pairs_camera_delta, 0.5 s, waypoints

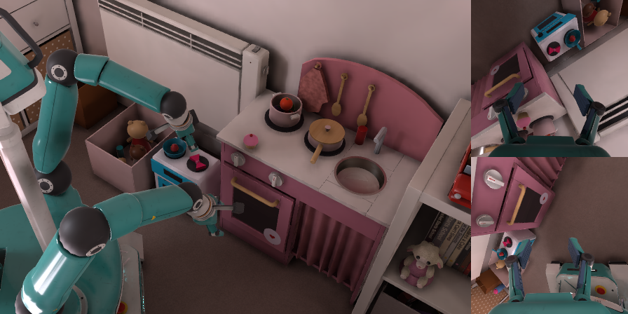R -46 172 1389, 29 33 90, -2 94 -34, 67. L -144 -67 1530, 8 29 95, -40 -87 30, 87. Camera 1625, 3 -69 -73

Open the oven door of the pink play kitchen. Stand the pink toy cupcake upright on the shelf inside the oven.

R: position x=+33 y=-3 z=+90 rotation rx=+22.9 ry=+8.9 rz=+5.2 grip=-15 | L: position x=+69 y=+16 z=-20 rotation rx=+10.7 ry=+7.4 rz=-19.2 grip=-4
